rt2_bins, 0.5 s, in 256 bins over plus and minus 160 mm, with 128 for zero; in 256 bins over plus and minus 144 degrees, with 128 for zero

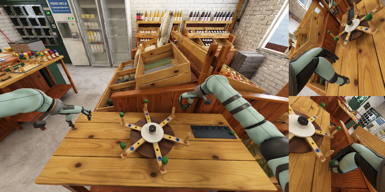R 583 -220 994, 0 -1 -100, 57 82 -1, 15, tips 13 25 106, 19 52 106, 4 53 106. L 452 304 1012, 0 0 -100, -63 77 0, 58, tips 13 -3 105, 18 -75 105, 3 -75 105. Base. Head 1 32. Camera 134 2 1413, 79 1 -61, 1 -100 0

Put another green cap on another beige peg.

0 137 164 128 128 128 128 253 128 128 128 128 128 128 128 128 128 128 129 128 128 128 128 68 128 128 128 128 128 128 128 128 128 128 128 128 128 128
